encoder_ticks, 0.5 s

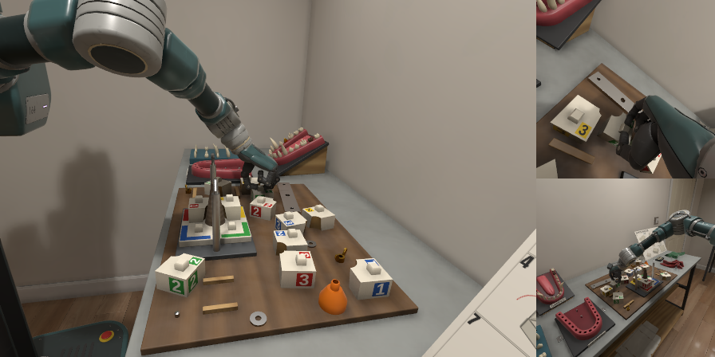R joints 101 37 -124 99 53 -55 91, 614 -132 865, 0 0 -100, 98 -18 0, 4, tips 18 33 106, 19 60 108, 7 44 64, -9 41 58, -21 40 52. Torso joints 662. Camera 378 -785 1151, 34 88 -34, 94 -35 5
3202,2470,642,3175,2650,1417,3085,4,18,33,106,19,60,108,7,44,64,-9,41,58,-21,40,52,662

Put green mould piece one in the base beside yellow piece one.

3273,2519,644,3219,2710,1431,2986,0,18,39,103,20,51,104,7,45,62,-10,42,57,-22,42,51,662
